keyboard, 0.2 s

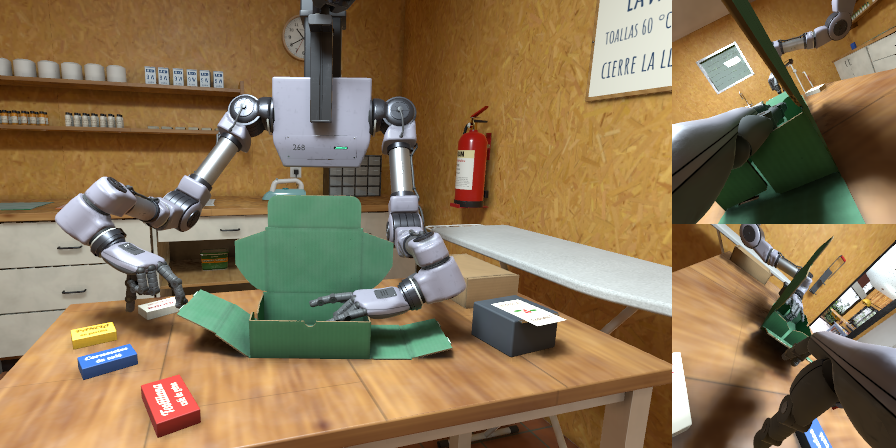R -366 311 797, 18 98 -6, 97 -18 -14, 96, tips 17 -10 124, 26 105 125, 5 106 125, -11 40 67, -27 37 60. L 34 370 796, -47 88 8, 88 45 18, 0, tips 56 -102 78, 30 -143 97, 5 -67 125, -13 -67 122, -44 -122 86. Base. Camera 380, 0 17 98, 100 -2 0

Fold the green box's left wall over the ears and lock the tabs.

R> d32 f7 s5 i1 q3 l2 x14 thumb 0 6 0 index -1 -7 0 middle 0 -8 0
